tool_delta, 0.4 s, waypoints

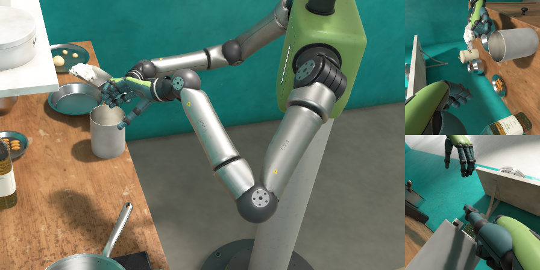R -187 1067 1375, -38 59 -71, -24 -81 -54, 0, tips 66 95 80, 22 41 60, 5 38 54, -12 39 47, -28 42 60. L -142 886 1131, -73 60 -32, 36 -7 -93, 91, tips 15 6 124, 21 -100 125, 4 -99 125, -12 -99 122, -27 -97 106. Camera 1179, 6 64 77, 100 -9 0

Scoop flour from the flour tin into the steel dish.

R485501503495515532500t499501500i500501497m500503500r500501500l500500499 L500500500500500500501t500500500i500500500m500500500l499498499
